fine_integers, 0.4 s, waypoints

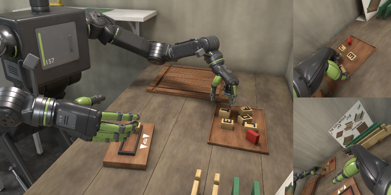R 536 -170 242, 10 97 -23, 99 -13 -11, 96, tips 15 -12 123, 21 106 124, 4 106 125, -13 107 122, -28 104 102. L 600 324 80, -1 -22 -98, -100 0 1, 33, tips 15 -14 125, 15 -80 125, 6 -44 74, -10 -40 65, -21 -39 59. Base. Camera 923 -562 538, -55 71 -44, 80 61 0
53574,-16951,24232,-15159,-12184,-10854,9600,1494,-1194,12309,2112,10564,12424,394,10617,12530,-1255,10667,12163,-2815,10435,10223,60007,32416,8042,21042,-20987,2228,3313,1521,-1354,12459,1492,-7981,12542,633,-4354,7410,-953,-4035,6548,-2114,-3897,5916,0,0,0

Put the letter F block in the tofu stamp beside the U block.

53556,-16924,24248,-15151,-12189,-10862,9600,1493,-1193,12310,2112,10562,12425,394,10616,12531,-1256,10666,12164,-2815,10434,10224,63468,37340,6891,24900,-15040,4673,3340,1529,-1340,12460,1487,-7998,12543,634,-4355,7421,-959,-4030,6517,-2087,-3897,5917,7,-20,-1
